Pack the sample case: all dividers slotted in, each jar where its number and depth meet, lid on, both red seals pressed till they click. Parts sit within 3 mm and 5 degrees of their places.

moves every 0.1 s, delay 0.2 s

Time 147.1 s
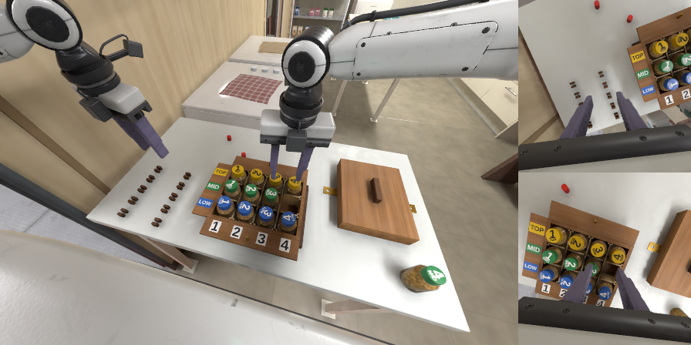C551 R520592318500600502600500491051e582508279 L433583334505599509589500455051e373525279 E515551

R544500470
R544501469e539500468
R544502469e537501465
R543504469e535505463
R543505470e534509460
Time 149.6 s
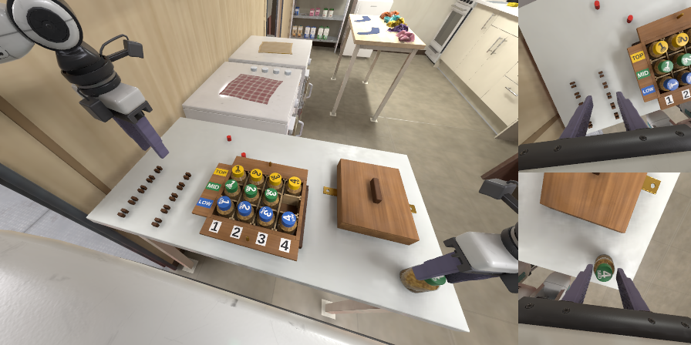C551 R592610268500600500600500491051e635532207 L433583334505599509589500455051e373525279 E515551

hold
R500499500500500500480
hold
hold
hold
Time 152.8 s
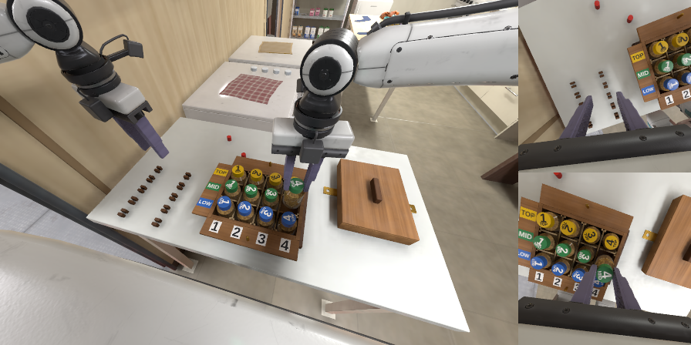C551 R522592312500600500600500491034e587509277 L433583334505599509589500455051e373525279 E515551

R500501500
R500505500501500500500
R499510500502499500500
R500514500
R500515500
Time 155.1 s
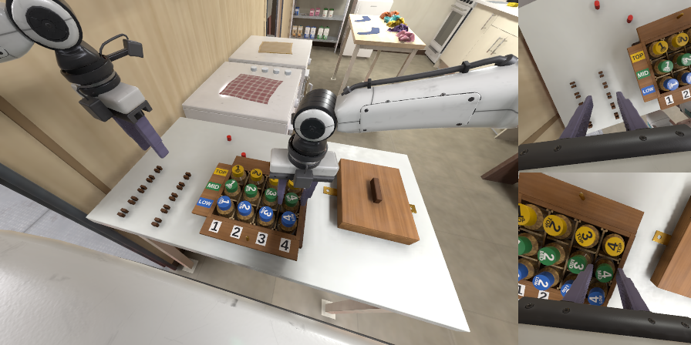C551 R522609312500600502600500492050e587516280 L433583334505599509589500455051e373525279 E515551

R524480505500502500500
R537486507499503500500
R545492509499503500500e530498482
R549497509500503500500e529500481
R550500509500504500500e528502480
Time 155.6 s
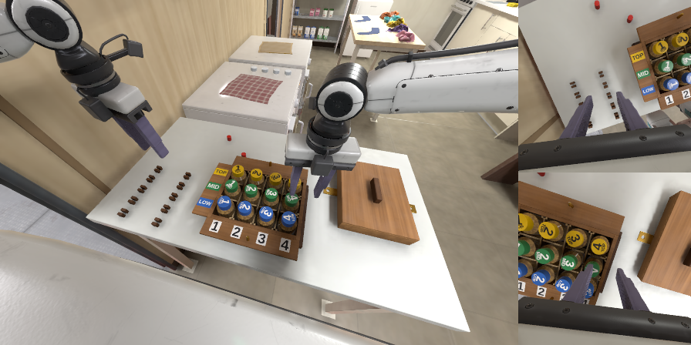C551 R534600314500600502599500488050e598513274 L433583334505599509589500455051e373525279 E515551

R550501509499504500500
R550501509499504499500
R550503509500504499500
R549504509500503499500
R549506509500503500500e514506487
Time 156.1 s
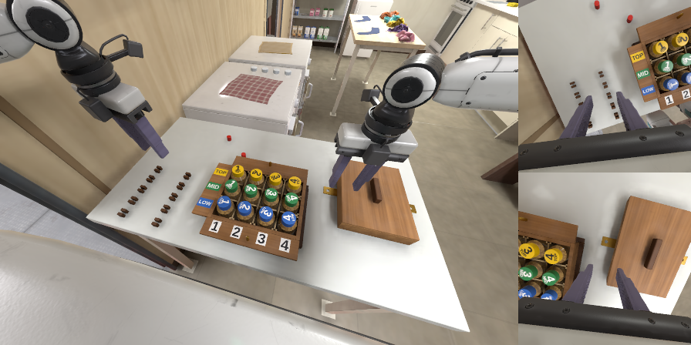C551 R561600319500600501598500481050e612516263 L433583334505599509589500455051e373525279 E515551

R548509509499504500500
R540512508500504499500
R526515505500502499500
R513513503500501499500
R505506501
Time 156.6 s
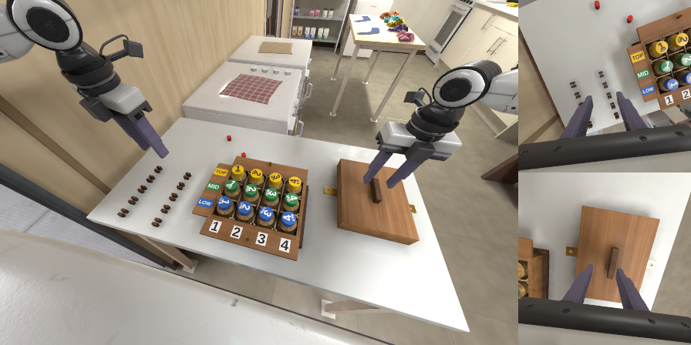C551 R585605323500600500597500475050e618521258 L433583334505599510589500455051e373525279 E515551

R501501500
hold
hold
R499511500
R499521500500501501500
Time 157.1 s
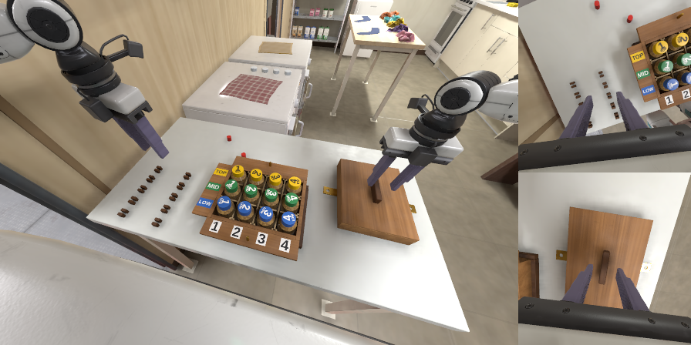C551 R588607324500600500597500474050e618522258 L433583334505599509589500455051e373525279 E515551

R500521500
R500515501
R500508500
hold
hold
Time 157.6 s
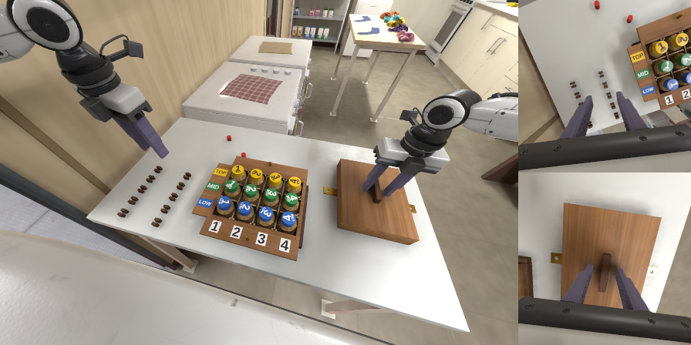C551 R587616324500600500596500474050e618526259 L433583334505599509589500455051e373525279 E515551

R500499500500500500460
R500500501500500500460
R500500501500500500460e499496500
hold
R500499500500500500460
R500500499500500500478
hold
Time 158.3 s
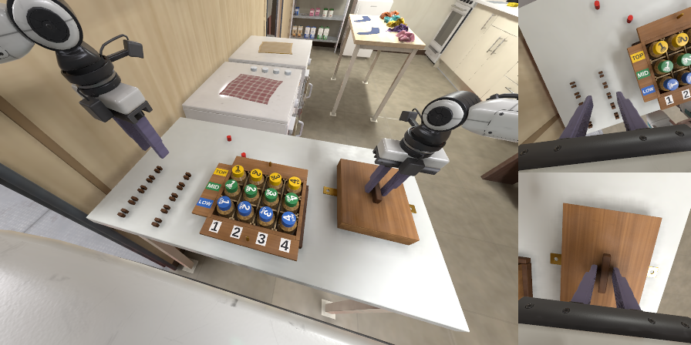C551 R588616324499600500596501473016e618525259 L433583334505599509589500455051e373525279 E515551

hold
R500498500500499500500
R499488500500497500500
R497474500500493500500
R492464500501488500500
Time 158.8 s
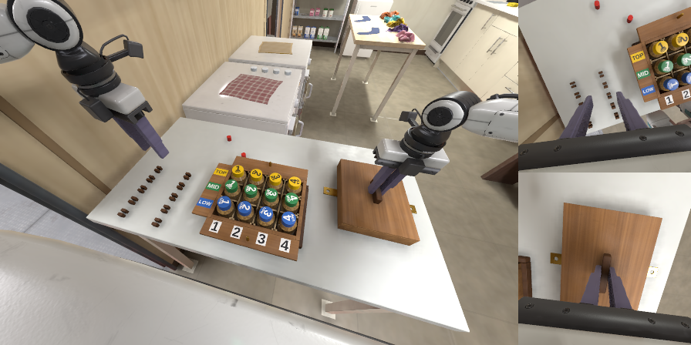C551 R587615324500600500597500475015e618525259 L433583334505599509589500455051e373525279 E515551

R486460499500484500500
R478463498500482500500e493483503
R471469498500481500500e490484506
R465475497500481500500e488487509
R463479498500482500500e486489511
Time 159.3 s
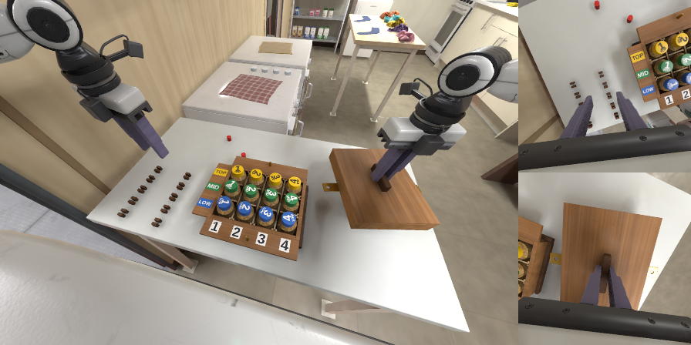C551 R580597323500600500600500501015e617518258 L433583334505599509589500455051e373525279 E515551

R461484497500482500500e485491513
R459487497500481500500e484494514
R459490496500481500500e482494515
R459492496500482501500e480494515
R458493497500482501500e479495515
